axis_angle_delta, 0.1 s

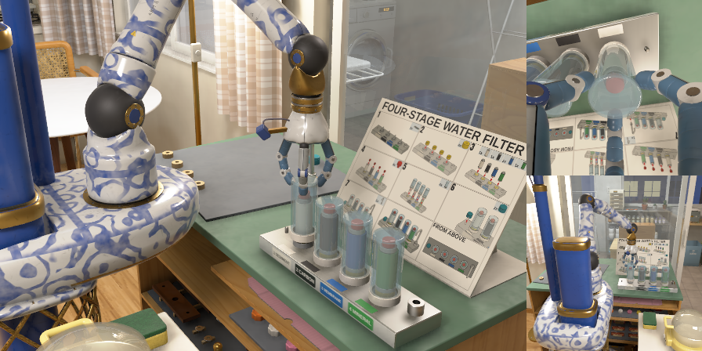R 353 -218 172, -1 0 -100, 66 75 -1, 48, tips 0 -31 146, 28 17 146, -27 17 146. Base. Camera -338 -1121 659, 51 77 -38, 83 -55 -1

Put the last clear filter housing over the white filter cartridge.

position: 0.1 0.1 -0.6; gripper: 3.3; thumb: 0.0 1.4 -0.5; index: -2.0 -0.9 -0.8; middle: 2.1 -1.0 -0.8
base: 0.0 0.0 0.0
